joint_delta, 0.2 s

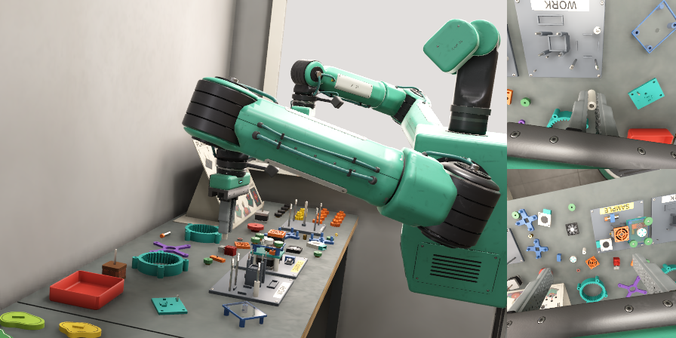R joints 144 70 -122 118 -66 99 -134, 442 -374 291, 0 0 -100, 0 100 0, 110. L joints 106 15 -103 100 104 -79 72, 524 -20 145, 0 1 -100, 16 99 1, 11. Torso joints 559. Base. Camera 156 1282 493, 23 -96 -15, -96 -25 10

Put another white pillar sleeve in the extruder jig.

R499499500500500499501500 L493467498507495519535498 B500500500
